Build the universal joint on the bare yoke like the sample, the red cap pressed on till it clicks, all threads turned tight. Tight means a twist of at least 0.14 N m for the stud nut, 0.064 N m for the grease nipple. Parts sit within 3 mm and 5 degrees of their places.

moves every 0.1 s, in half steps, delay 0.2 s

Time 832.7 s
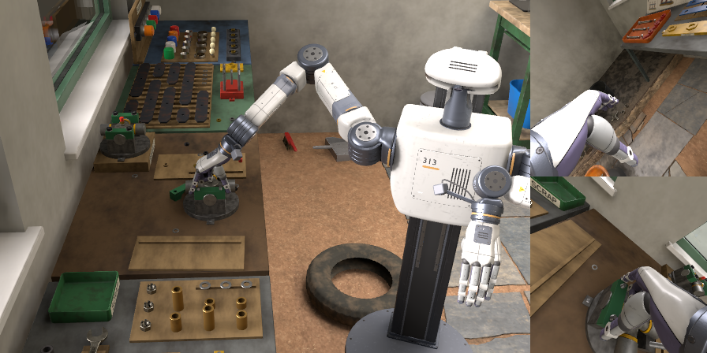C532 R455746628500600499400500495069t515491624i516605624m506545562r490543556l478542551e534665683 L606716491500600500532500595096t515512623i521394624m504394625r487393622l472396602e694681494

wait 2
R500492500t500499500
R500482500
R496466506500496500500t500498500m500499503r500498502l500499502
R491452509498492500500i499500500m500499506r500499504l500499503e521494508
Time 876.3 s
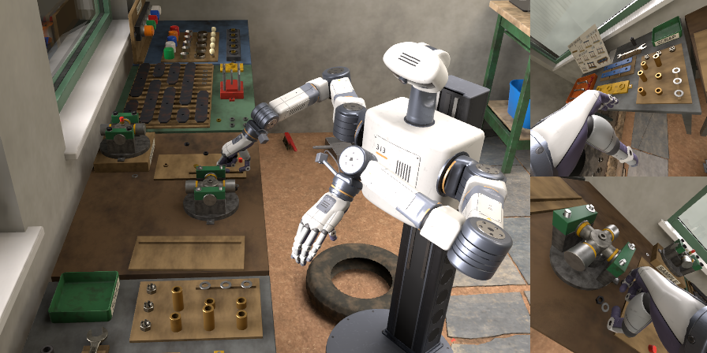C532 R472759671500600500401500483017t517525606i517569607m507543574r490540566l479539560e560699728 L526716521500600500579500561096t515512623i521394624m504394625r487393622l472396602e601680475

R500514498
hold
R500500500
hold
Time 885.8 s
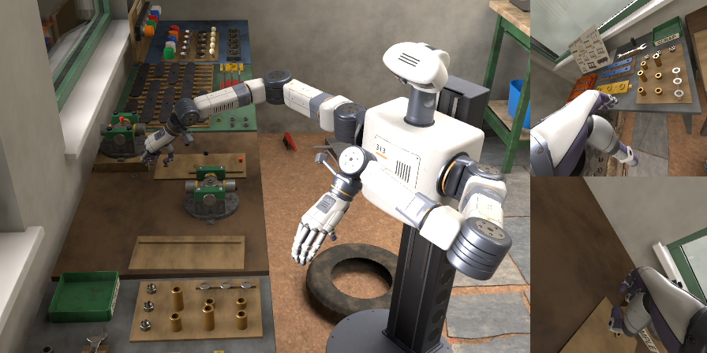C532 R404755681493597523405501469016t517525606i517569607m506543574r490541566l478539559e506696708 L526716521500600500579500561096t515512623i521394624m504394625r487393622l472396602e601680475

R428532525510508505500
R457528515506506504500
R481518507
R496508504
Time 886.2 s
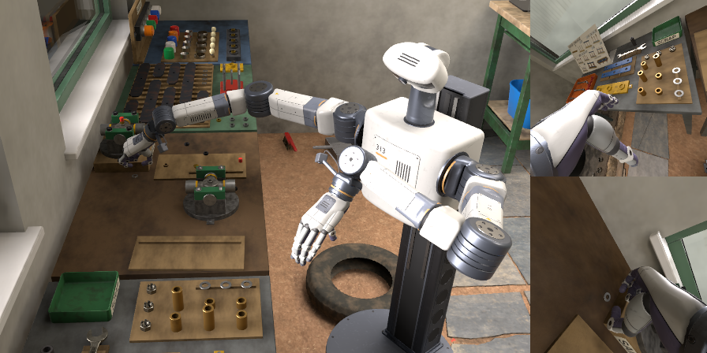C532 R386762688493595532403501476016t517525606i517569607m506543574r490541566l478539559e492701692 L526716521500600500579500561096t515512623i521394624m504394625r487393622l472396602e601680475

R498502502502500500500
hold
hold
R500500500
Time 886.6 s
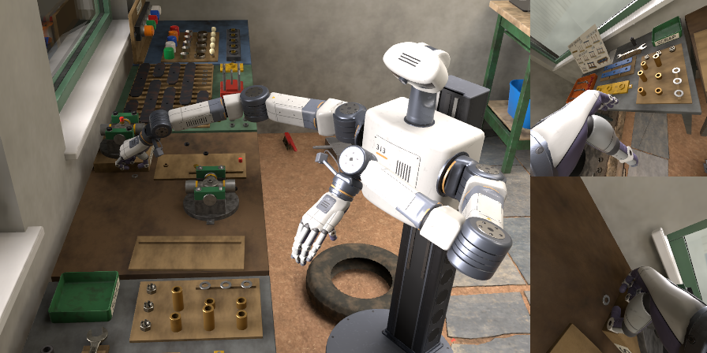C532 R383764689492594533403500478016t517525606i517569607m506543574r490541566l478539559e490702689 L526716521500600500579500561096t515512623i521394624m504394625r487393622l472396602e601680475

hold
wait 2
R500514500
R502526502
R502530500
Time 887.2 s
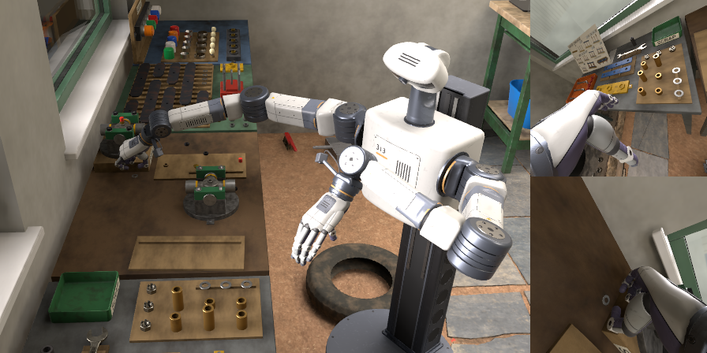C532 R383764689492594534403500477016t517525606i517569607m506543574r490541566l478539559e490702689 L526716521500600500579500561096t515512623i521394624m504394625r487393622l472396602e601680475

R500528500
R500522500
R500514502
R500506502r500499500
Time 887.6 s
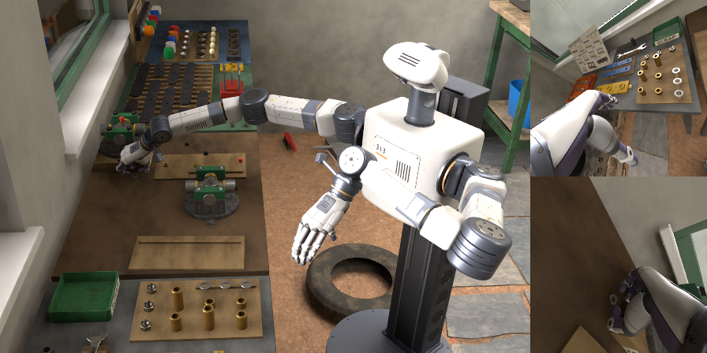C532 R383770689492594533403500477016t517525606i517569607m506543574r490541566l478539559e489704688 L526716521500600500579500561096t515512623i521394624m504394625r487393622l472396602e601680475

hold
Ri500501501
hold
Rt500504500i500496501
hold
Rt500504500i500495500
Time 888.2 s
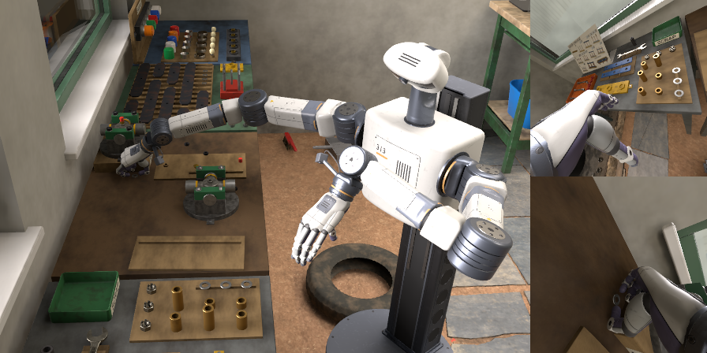C532 R383771689492594534403500477016t517525606i517569607m506543574r490540566l478539559e489705687 L526716521500600500579500561096t515512623i521394624m504394625r487393622l472396602e601680475

Rt500503500i500495500
hold
Rt500502500i500495500
Rt500502500
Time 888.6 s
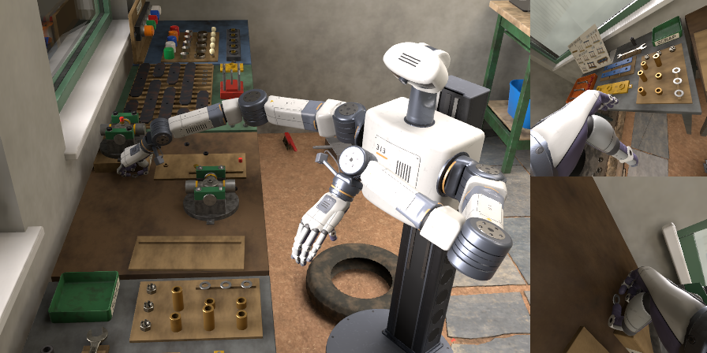C532 R383771689492594533403500477010t517529606i518564607m506543574r490540566l478539559e489705687 L526716521500600500579500561096t515512623i521394624m504394625r487393622l472396602e601680475

Rt500502500i500496500
Rt500499500i500499500
Rt501501499i501497499m500501499r500501499l501500499
R502506502t501504498i501495498m501500497r500500497l501500497
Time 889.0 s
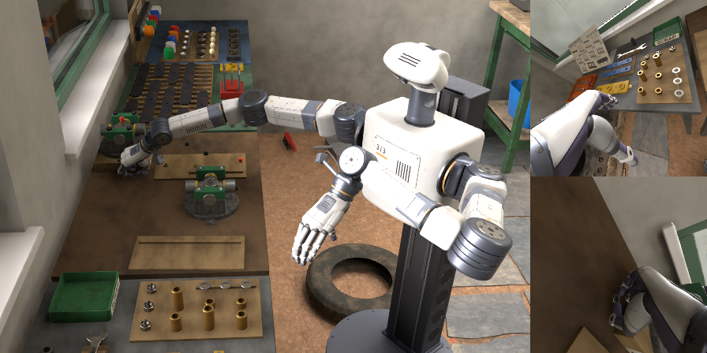C532 R383771689492594533403500477006t517531606i518561608m506543573r490540566l478539559e489705687 L526716521500600500579500561096t515512623i521394624m504394625r487393622l472396602e601680475

Rt501505498i501495498
Rt501506498i501493498m500500497r500500497l501500497
Ri501493497m500500497r500500497
Rm500500497r500500497l501501498
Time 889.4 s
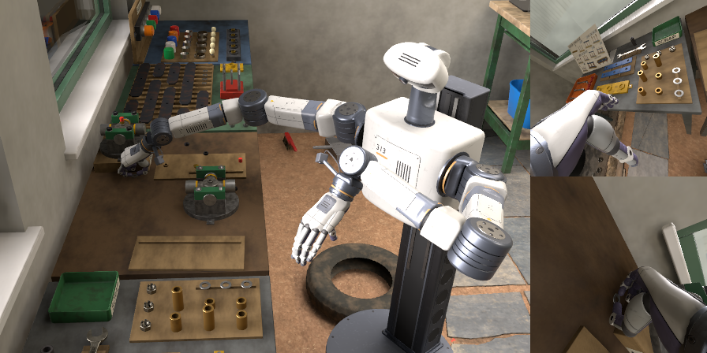C532 R383771689492594533403500477006t517532606i518561608m507543571r490540563l479539557e489705688 L526716521500600500579500561096t515512623i521394624m504394625r487393622l472396602e601680475

Rm500500497r500500497l500500498
hold
R500504502m500500497r500501497l500500498
R500500500
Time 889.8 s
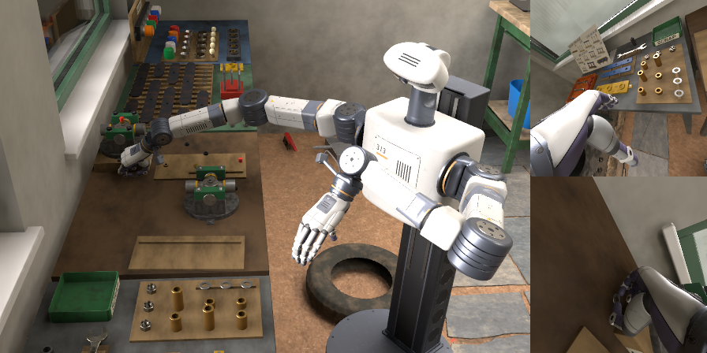C532 R383771689492594533403500477005t517532606i518561608m506543567r490540560l479539554e489705688 L527716521500600500579500561096t515512623i521394624m504394625r487393622l472396602e601680475

R500492500
R502478498m500501498r500501499l500501499
R506462494500496500500t500504499i500496499
R523444482500488500500i500498500m500501499r499501499l500501499
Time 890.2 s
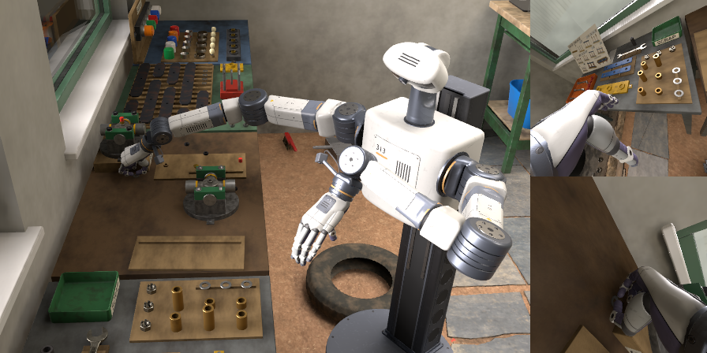C532 R383770689493594534403500477000t518536605i519555605m506543564r490541557l479540552e489704688 L526716521500600500579500561096t515512623i521394624m504394625r487393622l472396602e601680475

R542432469500480500500t499500502i499499503m500500511r500499509l500499508
R562422457498472500500t500501502i500498503
R557434458498472500500t500502502
R532466476500484500500t500504501i500498500
